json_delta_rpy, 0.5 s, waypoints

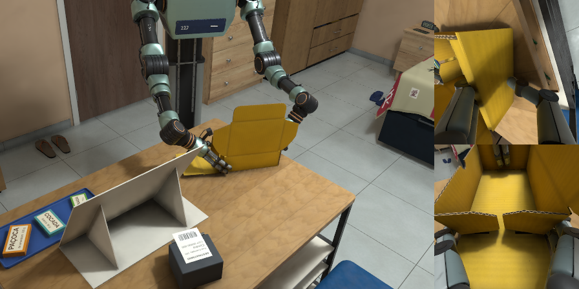R 626 -86 28, 2 79 -61, 100 -2 2, 126, tips 0 -91 136, 12 76 144, -12 73 146. L 629 135 22, 11 -60 -79, 15 80 -59, 4, tips 0 9 140, 12 -13 144, -12 -12 145. Base. Camera 1807 -627 955, -76 34 -56, 36 93 7

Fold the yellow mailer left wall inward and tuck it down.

{"right": {"position": {"x": -0.2, "y": -1.8, "z": -4.4}, "rotation": {"roll": -0.4, "pitch": 0.3, "yaw": 0.0}, "thumb": {"thumb_x": 0.0, "thumb_y": 14.8, "thumb_z": 7.9}, "index": {"index_x": 0.0, "index_y": -12.0, "index_z": 4.5}, "middle": {"middle_x": 0.0, "middle_y": -9.3, "middle_z": 3.0}}, "left": {"position": {"x": -2.9, "y": 0.2, "z": -28.6}, "rotation": {"roll": -1.9, "pitch": 0.5, "yaw": -0.5}, "grip": 0.00, "thumb": {"thumb_x": 0.0, "thumb_y": -21.9, "thumb_z": -12.1}, "index": {"index_x": 0.0, "index_y": 22.1, "index_z": -10.5}, "middle": {"middle_x": 0.0, "middle_y": 24.0, "middle_z": -12.6}}, "base": {"forward": 0.2, "left": 0.4, "turn_left": 0.0}}
